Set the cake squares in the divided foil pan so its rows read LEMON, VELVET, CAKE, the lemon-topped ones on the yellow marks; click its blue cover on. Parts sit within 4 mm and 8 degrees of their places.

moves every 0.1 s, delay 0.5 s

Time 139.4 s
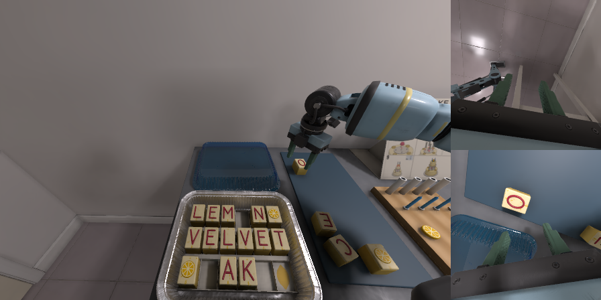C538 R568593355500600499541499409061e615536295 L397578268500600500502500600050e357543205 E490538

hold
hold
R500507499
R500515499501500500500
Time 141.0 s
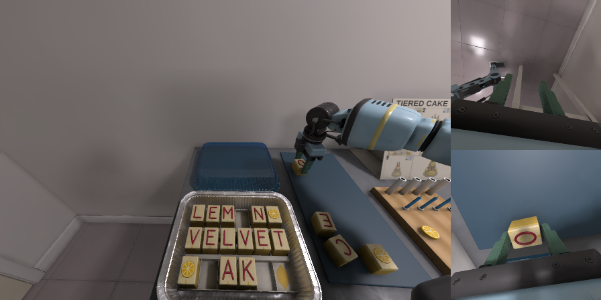C538 R574607361500600501501501400054e615541296 L397579269500600500502500600050e357544205 E490538

hold
hold
hold
R500500500499501500497
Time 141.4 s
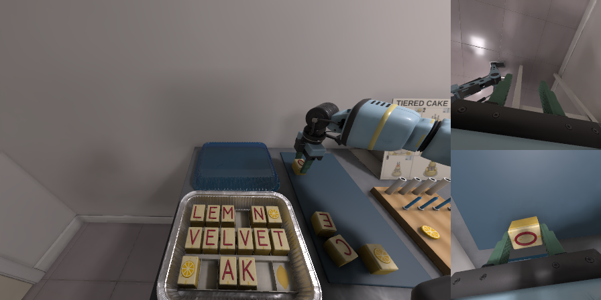C538 R575607361500600501501501400051e615541296 L397578269500600500502500600050e357544205 E490538

R500500500499501500496
hold
R500499500
R500493500
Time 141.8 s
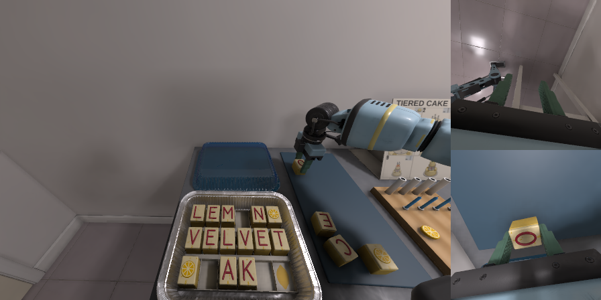C538 R575607361500600501501501400048e615541296 L397578269500600500502500600050e357544205 E490538

R500484500
R500475500
R499469498
R489465491
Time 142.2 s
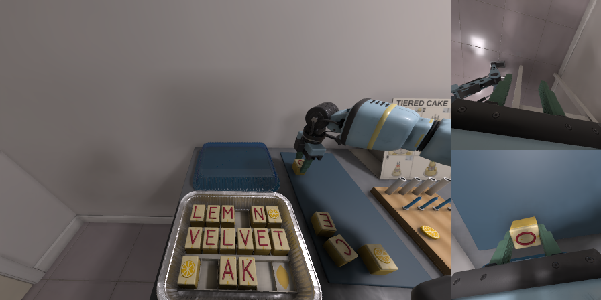C538 R574607361500600500500500400044e615541296 L397578269500600500502500600050e357544205 E490538

R477468481
R465479471
R456491464500501500500e497492501
R452498460e493493504
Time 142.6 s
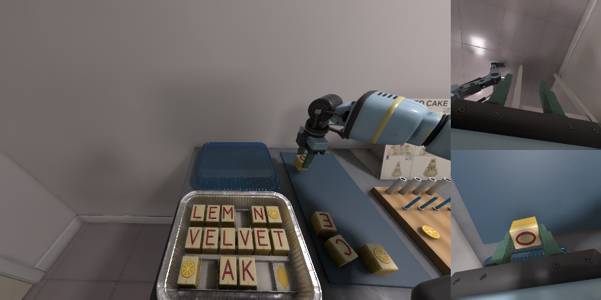C538 R574597360500600500500500400044e615537296 L397578269500600500502500600050e357544205 E490538

R451500459e488492507
R452501459e485494509
R452500460499501500500e480495512
R452500461e477493513
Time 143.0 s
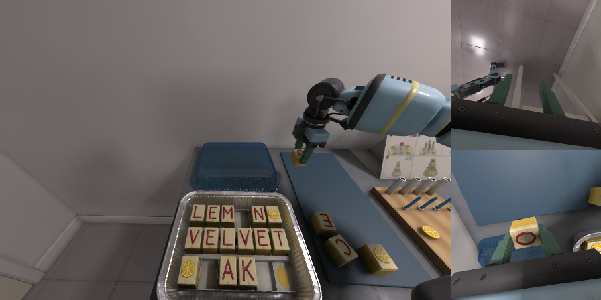C538 R560588349500600500499500400044e615533295 L397579269500600500502500600050e357544205 E490538

R453501462e472492514
R457503465500501501500e472494513
R463505469e472498512
R471509476e475500510
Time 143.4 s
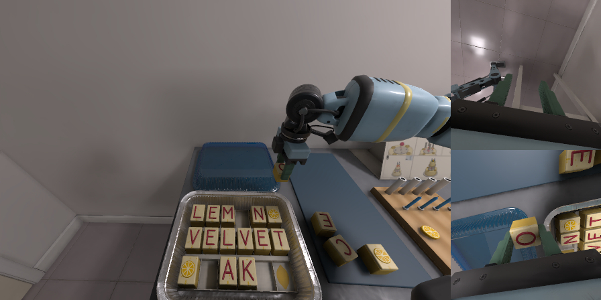C538 R539588332501600500499500400044e608530299 L397578268500600500502500600050e357544205 E490538

R478512482
R486511488
R491508492
R496504497
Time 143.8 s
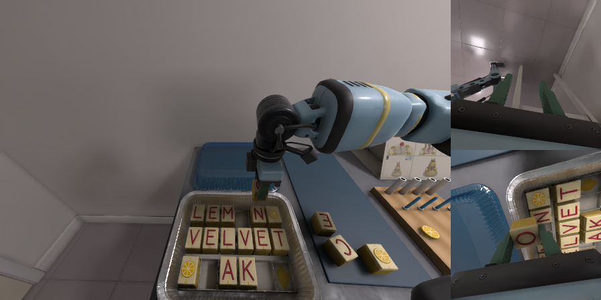C538 R520589316500600500497500400044e596528305 L397579269500600500502500600050e357544205 E490538

R499501499
hold
hold
R500507500
